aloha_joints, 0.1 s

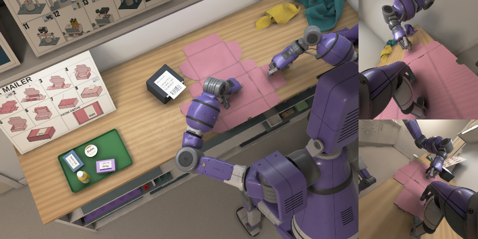R joints 89 52 -51 95 105 -78 -57, 500 -171 7, 0 9 -100, 0 100 9, 30, tips 16 16 107, 16 78 107, 6 44 74, -11 40 66. L joints 90 40 -54 104 84 -75 -28, 498 72 -1, 0 2 -100, -17 99 1, 29, tips 16 -16 107, 16 -77 107, 6 -44 74, -10 -40 67. Torso joints 330. Base. Camera 42 575 1367, 32 -18 -93, -47 -89 1
[1.562, 0.706, -0.939, 1.813, 1.474, -1.310, -0.487, 0.31, 0.016, -0.016, 0.107, 0.016, -0.077, 0.107, 0.006, -0.044, 0.074, -0.010, -0.040, 0.067, 1.546, 0.916, -0.887, 1.663, 1.839, -1.356, -0.987, 0.31, 0.016, 0.016, 0.107, 0.016, 0.078, 0.107, 0.006, 0.044, 0.074, -0.011, 0.040, 0.066, 0.330, 0.000, 0.000, 0.000]

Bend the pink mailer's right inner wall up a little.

[1.546, 0.706, -0.949, 1.796, 1.467, -1.303, -0.506, 0.32, 0.015, -0.015, 0.108, 0.015, -0.080, 0.110, 0.006, -0.044, 0.074, -0.010, -0.040, 0.067, 1.528, 0.910, -0.892, 1.660, 1.827, -1.342, -0.995, 0.31, 0.015, 0.016, 0.106, 0.016, 0.078, 0.107, 0.006, 0.044, 0.074, -0.011, 0.040, 0.066, 0.329, 0.000, 0.000, 0.000]
